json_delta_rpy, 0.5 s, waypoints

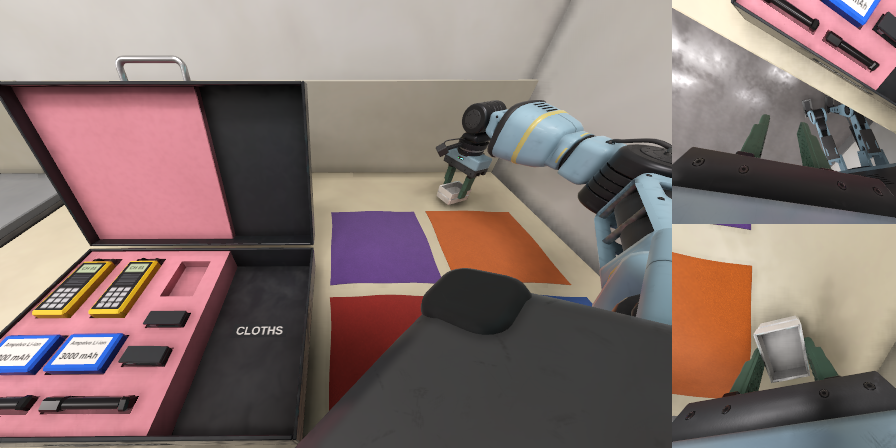R 414 -708 45, 0 -2 -100, 95 -32 0, 53. L 379 288 165, 1 0 -100, -42 -91 0, 40. Base. Head -40 42. Camera 201 -54 426, 57 -48 -67, -64 -77 0

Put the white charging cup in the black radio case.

{"right": {"position": {"x": -18.4, "y": 46.1, "z": 52.8}, "rotation": {"roll": 0.4, "pitch": -0.2, "yaw": -8.6}, "grip": 0.44}, "left": {"position": {"x": -0.2, "y": 0.3, "z": 0.0}}, "base": {"forward": 0.0, "left": 0.1, "turn_left": 0.0}, "head": {"pan": 0.2, "tilt": 0.0}}
